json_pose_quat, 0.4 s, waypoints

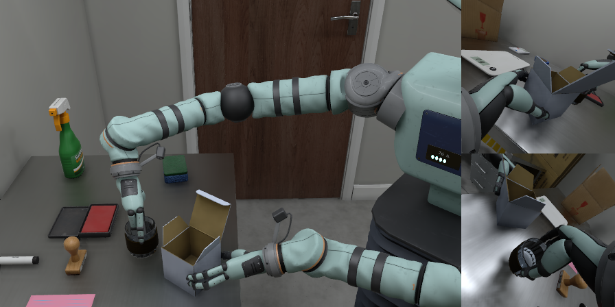R 567 -477 63, -6 5 -100, 61 79 0, 39, tips 13 5 105, 13 77 106, 5 37 58. L 515 -308 48, 2 -93 -38, -100 -2 0, 81, tips 5 -17 107, 18 -112 88, 3 -111 91. Camera 950 167 687, -61 -60 -52, -69 72 -1
{"right": {"position": [0.567, -0.477, 0.063], "rotation": [0.034, -0.324, -0.945, -0.012], "gripper": 0.039, "thumb": [0.013, 0.005, 0.105], "index": [0.013, 0.077, 0.106], "middle": [0.005, 0.037, 0.058]}, "left": {"position": [0.515, -0.308, 0.048], "rotation": [0.391, 0.593, -0.579, 0.400], "gripper": 0.081, "thumb": [0.005, -0.017, 0.107], "index": [0.018, -0.112, 0.088], "middle": [0.003, -0.111, 0.091]}}

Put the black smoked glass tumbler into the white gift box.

{"right": {"position": [0.566, -0.476, 0.104], "gripper": 0.024, "thumb": [0.014, 0.021, 0.104], "index": [0.014, 0.060, 0.106], "middle": [0.005, 0.037, 0.055]}, "left": {"gripper": 0.068, "thumb": [0.006, -0.021, 0.107], "index": [0.018, -0.110, 0.090], "middle": [0.003, -0.110, 0.091]}}
